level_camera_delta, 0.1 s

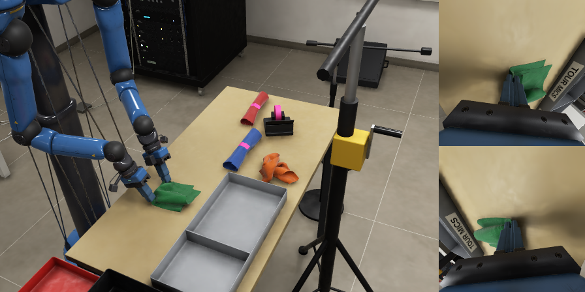R -321 1134 1205, 44 89 -12, -79 45 42, 2. L -271 1134 1304, 30 88 -36, 80 -44 -41, 3. Base. Camera 1165, -4 60 80, 100 6 0

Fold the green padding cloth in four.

R492505504501500502502 L493506504501501502498 B500500500
